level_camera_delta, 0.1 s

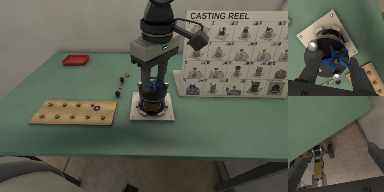R 465 129 121, 0 100 0, 93 0 -37, 110. L 27 214 265, 0 100 1, -73 1 -68, 47. Base. Head 22 45. Camera 1204, 0 71 70, 100 0 0

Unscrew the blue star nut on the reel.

R500500500 L500500500499466500511 B500500500
